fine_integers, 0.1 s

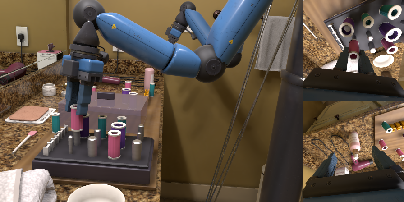R 356 -440 196, 39 -4 -92, 10 99 0, 94. L 564 355 156, 10 17 -98, -85 52 0, 29. Base. Camera 356 1045 399, 4 -96 -29, -100 -6 6
35553,-44016,19584,1383,27356,-309,9400,56350,35526,15622,-14470,25854,1498,2866,0,0,0

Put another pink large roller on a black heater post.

35548,-44027,19585,1384,27354,-309,9400,56316,35440,13789,-14458,25844,1481,2068,8,5,-1
